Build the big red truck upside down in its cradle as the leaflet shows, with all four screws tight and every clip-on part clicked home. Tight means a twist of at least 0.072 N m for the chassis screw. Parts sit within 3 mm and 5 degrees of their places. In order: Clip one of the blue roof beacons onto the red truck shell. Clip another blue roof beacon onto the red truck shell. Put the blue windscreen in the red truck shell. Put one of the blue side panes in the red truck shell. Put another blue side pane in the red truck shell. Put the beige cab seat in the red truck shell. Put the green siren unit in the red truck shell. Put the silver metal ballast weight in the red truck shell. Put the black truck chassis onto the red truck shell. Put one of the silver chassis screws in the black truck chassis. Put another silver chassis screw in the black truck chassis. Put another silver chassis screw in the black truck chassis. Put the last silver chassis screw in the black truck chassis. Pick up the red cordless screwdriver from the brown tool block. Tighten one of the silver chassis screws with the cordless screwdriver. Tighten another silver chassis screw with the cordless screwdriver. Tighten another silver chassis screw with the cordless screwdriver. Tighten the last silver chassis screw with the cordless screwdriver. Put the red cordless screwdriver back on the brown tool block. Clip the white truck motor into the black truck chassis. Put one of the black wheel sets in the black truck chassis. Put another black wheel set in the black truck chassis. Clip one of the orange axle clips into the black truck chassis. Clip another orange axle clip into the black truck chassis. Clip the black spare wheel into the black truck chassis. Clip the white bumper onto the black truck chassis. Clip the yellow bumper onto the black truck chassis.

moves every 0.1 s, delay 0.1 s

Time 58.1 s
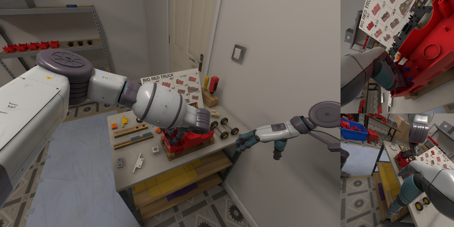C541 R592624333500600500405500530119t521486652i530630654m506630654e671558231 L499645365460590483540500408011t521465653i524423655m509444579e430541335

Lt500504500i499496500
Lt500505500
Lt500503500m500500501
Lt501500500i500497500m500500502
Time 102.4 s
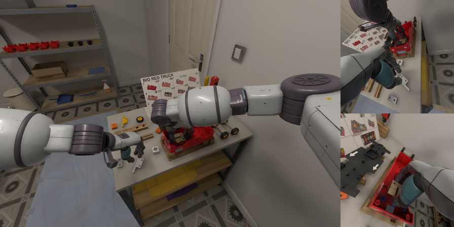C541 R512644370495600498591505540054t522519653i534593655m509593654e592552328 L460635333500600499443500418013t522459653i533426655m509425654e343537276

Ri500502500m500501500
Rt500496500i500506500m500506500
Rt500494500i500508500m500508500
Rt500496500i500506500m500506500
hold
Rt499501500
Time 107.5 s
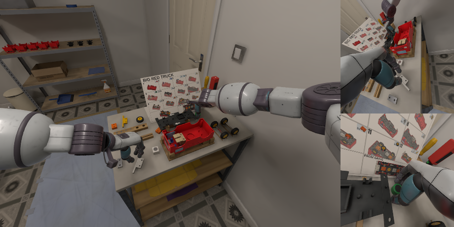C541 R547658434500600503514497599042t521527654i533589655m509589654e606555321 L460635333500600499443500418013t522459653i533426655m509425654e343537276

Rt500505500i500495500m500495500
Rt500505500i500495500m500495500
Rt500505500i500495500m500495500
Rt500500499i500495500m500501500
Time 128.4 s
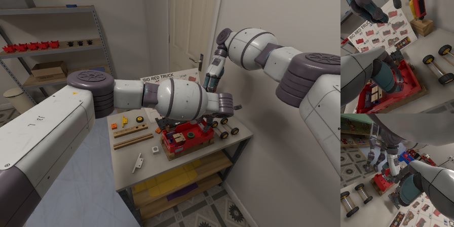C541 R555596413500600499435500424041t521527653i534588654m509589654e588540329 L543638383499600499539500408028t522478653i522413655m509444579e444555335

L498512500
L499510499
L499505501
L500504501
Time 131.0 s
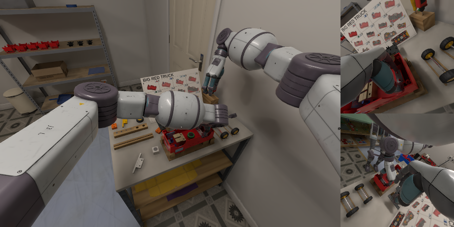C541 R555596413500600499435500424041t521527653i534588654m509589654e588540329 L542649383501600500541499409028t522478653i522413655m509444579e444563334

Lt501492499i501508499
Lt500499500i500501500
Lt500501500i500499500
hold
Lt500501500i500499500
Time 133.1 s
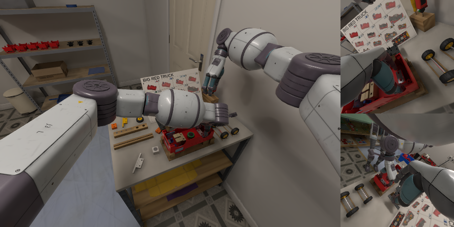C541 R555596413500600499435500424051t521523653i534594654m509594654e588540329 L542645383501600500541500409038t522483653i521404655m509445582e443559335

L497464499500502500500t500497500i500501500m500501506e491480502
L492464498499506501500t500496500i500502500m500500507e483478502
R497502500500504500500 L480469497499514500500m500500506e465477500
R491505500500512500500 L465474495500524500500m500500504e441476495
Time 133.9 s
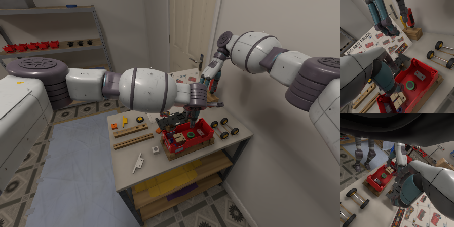C541 R549601413501600499414501449056t521520653i534596654m509596654e601543325 L521623380500600500493500400033t521479653i521405655m509446592e404541328

R479516500501534501500 L450491493499535499500e429487466
R478517500501534501500 L449493493499535499500e437487464
R478517499501532502500 L451496492499533499500e446486465
R480515499502528502500 L456496494499529499500e459481470
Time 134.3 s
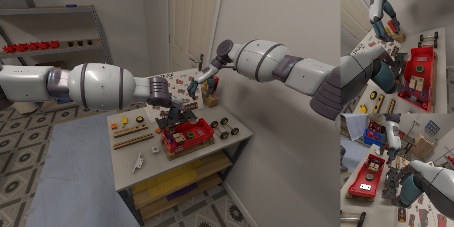C541 R539608413502600499400502495056t521520653i534596654m509596654e613544319 L500620377499600500445500416033t521479653i521405655m509446592e378535314

R482514499502525502500 L460498495499526499500e469483475
R484514500501524501500 L463499496499525500500
R485515500501524501500 L464501496499524500500
R483514500501523501500e507489496 L464501496499524499500e477515479
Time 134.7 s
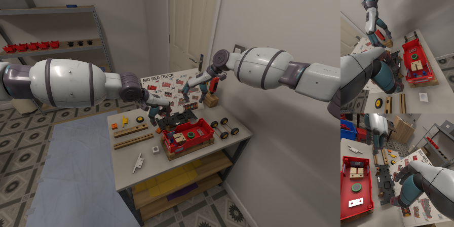C541 R532614413501600499405502532056t521520653i534596654m509596654e618543316 L484619374499600500418500443033t521479653i521405655m509446592e366531305

R482514500501524501500e501480499 L462503496499525500500e477532479
R481516499501525500500e495472503 L460505495499526500500e479543479
R481517500501525500500e489470506 L462508495499524500500e485538483
R482519499501524500500 L470513496499519500500
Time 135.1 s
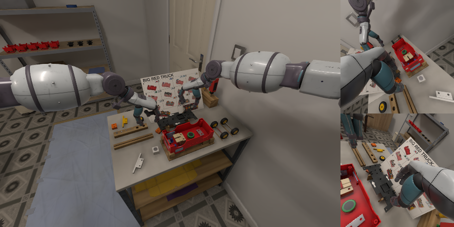C541 R524620413501600499422501563056t521520653i534596654m509596654e616533317 L468619372500600501403500475033t521479653i521405655m509446592e357545296

R484517500501523500500 L479515498499515500500
R486518499501521500500e483491509 L487513498499510500500
R488519499501519500500e486501508
R490518500501515500500e486504508 L499501500499501501500
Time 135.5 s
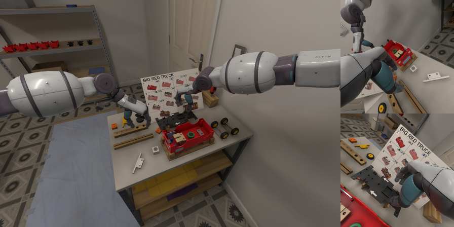C541 R518628412500600499446501584056t521520653i534596654m509596654e609528320 L461624371501600500400501494033t521479653i521405655m509446592e356550294

R492513500501511499500
R495511500500506499500
R498509500500503500500 L500501500500500500500
R499506500
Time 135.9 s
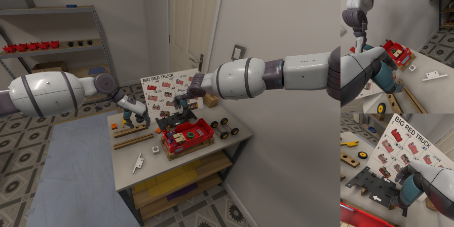C541 R515633412501600499459501591056t521520653i534596654m509596654e606530322 L460625371500600500400500494033t521479653i521405655m509446592e357550295

R499504500501501500500 L500500500
R499503500
hold
hold
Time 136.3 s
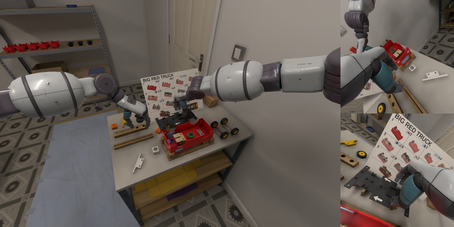C541 R515635413500600500460500592056t521520653i534596654m509596654e606531322 L460625371500600500400500494033t521479653i521405655m509446592e357550295

hold
R500502499
R501504499
R501505500
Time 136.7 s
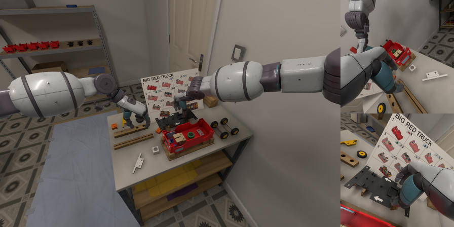C541 R515636412500600500460500592056t521520653i534596654m509596654e606532322 L460625371500600500400500494033t521479653i521405655m509446592e357550295

R500505501
R499505500
R500505500
R500505500
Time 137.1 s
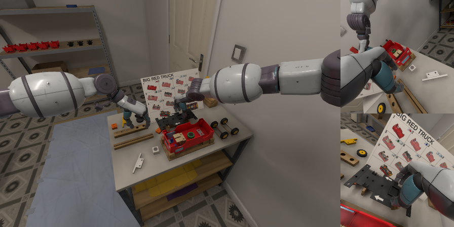C541 R515638412500600500460500592056t521520653i534596654m509596654e606533322 L460625371500600500400500494033t521479653i521405655m509446592e357550295

R500505500
R500505500
R501505500
R500506500
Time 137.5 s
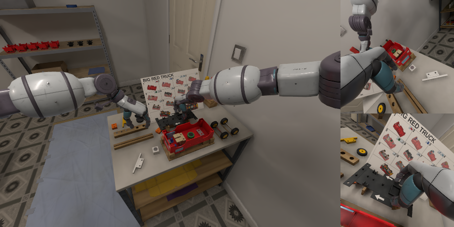C541 R515640412500600500460500592056t521520653i534596654m509596654e605535323 L460625371500600500400500494033t521479653i521405655m509446592e357550295

R500506500e497501502
R500505500
R501504500
R500503500
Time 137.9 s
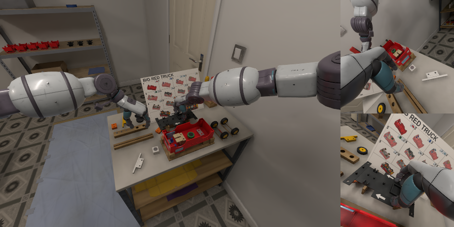C541 R515642412501600500460500592056t521520653i534596654m509596654e605535323 L460624371500600500400500494033t521479653i521405655m509446592e357550295

R500504500
R500504500
R500504500
R500500500
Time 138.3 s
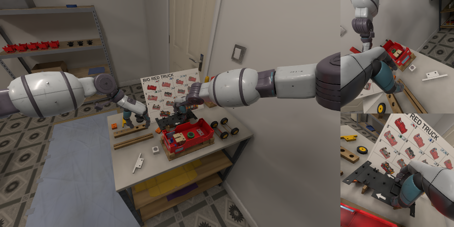C541 R515643413500600500460500592056t521520653i534596654m509596654e605536323 L460624371500600500400500494033t521479653i521405655m509446592e357550295

hold
hold
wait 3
Rt500503500i500498500m500498500
R500501500t500506500i500495500m500496500
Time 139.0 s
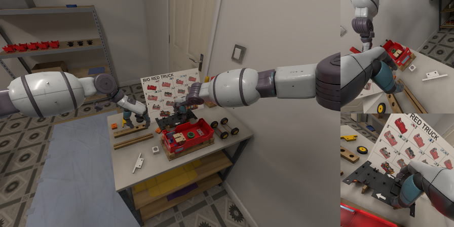C541 R515643412500600500460500592055t521521653i534596654m509596654e605536323 L460624371500600500400500494033t521479653i521405655m509446592e357550295

hold
R500502500i500496500m500496500
Rt500503500i500496500m500496500
R500503500t500503500i500496500m500496500
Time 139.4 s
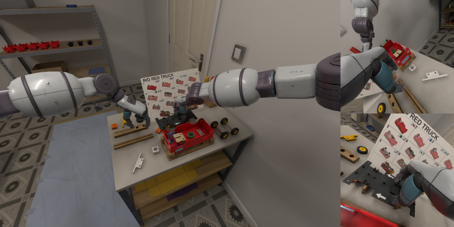C541 R515643412500600500460500592046t521525653i534591654m509591654e605536323 L460624371500600500400500494033t521479653i521405655m509446592e357550295

Rt500504500i500496500m500496500
Ri500496500m500496500
Rt500504500i500501500m500501500
Rt500505500
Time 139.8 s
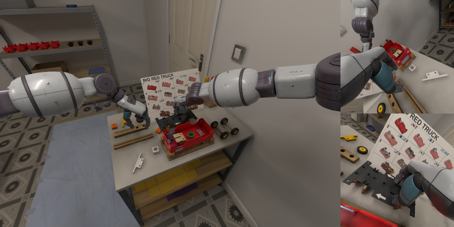C541 R515643412500600500460500592042t521526653i534588655m509588654e605536323 L460624371500600500400500494033t521479653i521405655m509446592e357550295

hold
Rt500505500
R500503501500500500500t500505500
Rt500505500
Rt500505500
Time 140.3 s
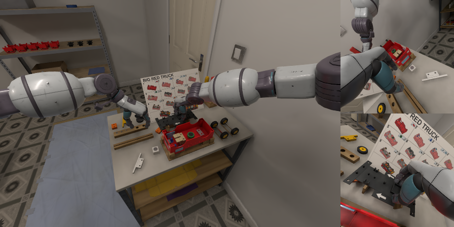C541 R515643412501600499460501592040t521529654i534590654m509590654e604536323 L460624371500600500400500494033t521479653i521405655m509446592e357550295

Rt500506499
hold
Rt501504499i500498500m500498500
Rt501509498i499495499m500495499
Rt502515496i499492498m499493498
Ri499493499
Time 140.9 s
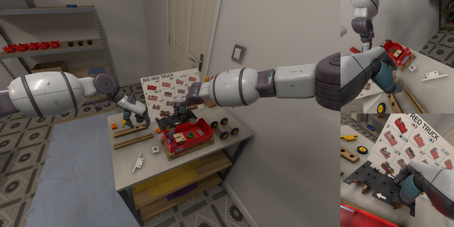C541 R515643412501600499460501592035t521533653i533589654m509589654e604536323 L460624371500600500400500494033t521479653i521405655m509446592e357550295

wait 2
R500493500
R501484499
R502473496
R505468488e512478492
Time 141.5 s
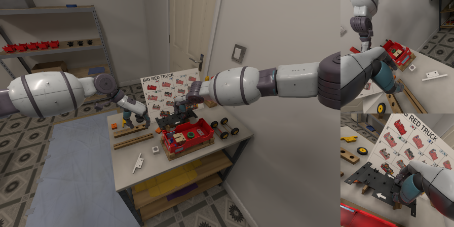C541 R515638412500600500460500592035t521534653i533589655m509589654e607533322 L460624371500600500400500494033t521479653i521405655m509446592e357550294

R510467474e521474486
R517471460
R521480450
R522485449499500500500e538489472
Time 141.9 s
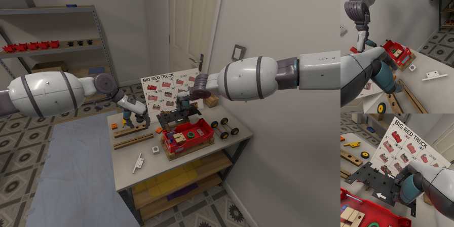C541 R520626400501600501460500592035t521534653i533589655m509589654e620524313 L460625371500600500400500494033t521479653i521405655m509446592e357550295

R520492454t500513497i500493499e531491475
R516498462
R511502472
R508506480
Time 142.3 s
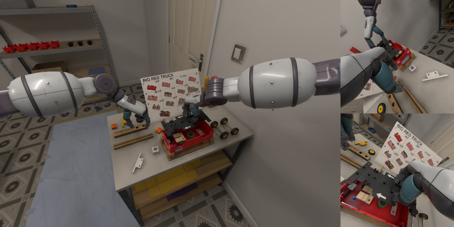C541 R528623382501600501460500592035t521533653i534589655m509589654e631523304 L460624371500600500400500494033t521479653i521405655m509446592e357550295

R505507487
R503507492
R501507496
R501506498
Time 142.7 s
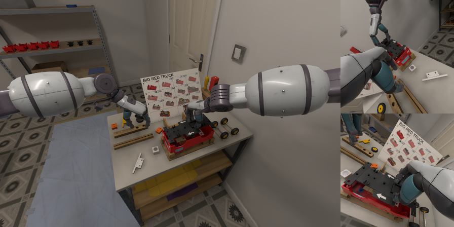C541 R530626377501600500460500592035t521533653i534589655m509589654e634525302 L460624371500600500400500494033t521479653i521405655m509446592e357550295

R500505500
R500503500
R500502500
hold
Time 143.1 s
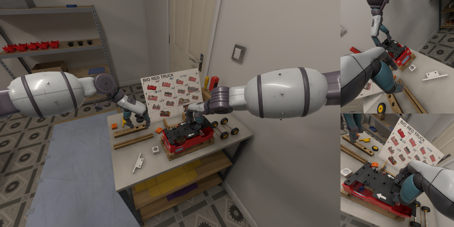C541 R530628377501600500460501592035t521533653i534589655m509589654e634526302 L460624371500600500400500494033t521479653i521405655m509446592e357550295

hold
hold
R500503501499500502500e500500500
R501507502499500504500e503503498
R501509502499499504500
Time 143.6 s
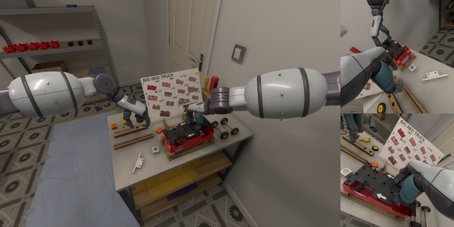C541 R530629377499600499460501592035t521533653i534589655m509589654e634527302 L460624371500600500400500494033t521479653i521405655m509446592e357550295

R501508500
hold
R500501499
hold
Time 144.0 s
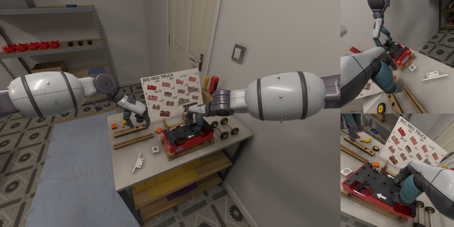C541 R530631377496600498459500591035t521533653i534589655m509589654e634528302 L460624371500600500400500494033t521479653i521405655m509446592e357550295

hold
hold
hold
R499500500
R499501500
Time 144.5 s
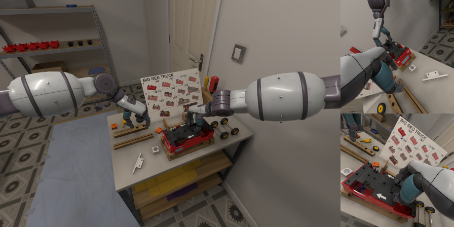C541 R530631377496600498459500591035t521533653i534589655m509589654e634528302 L460624371500600500400500494033t521479653i521405655m509446592e357550295

R499502500
R500504500
R500505500i499493498
R500505500
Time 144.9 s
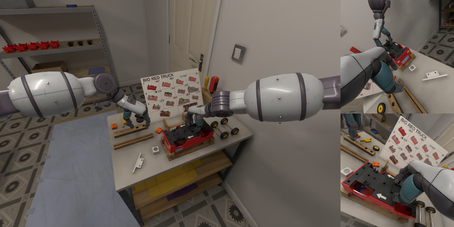C541 R530633377496600498459500591035t521533653i534589655m509589654e634529302 L460624371500600500400500494033t521479653i521405655m509446592e357550295

R500504500
R500504500
hold
R500500500
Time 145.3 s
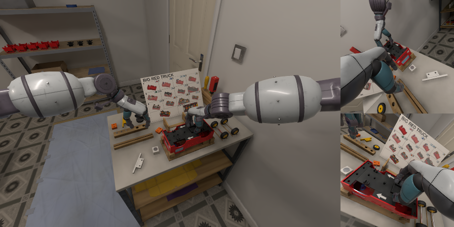C541 R530634377497600498459500591035t521533653i533589654m509589654e634530303 L460624371500600500400500494033t521479653i521405655m509446592e357550295

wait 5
Rt501511498m501495499
Rt500505499i500497499m500498499
Rt500499500i500501500m499500500
Rm499501500
Ri500501500m500501500
Rt500499500i500501500m500501500
Rt500498500i500502500m500502500
Rt500496500i500503500m500504500
Rm500503500
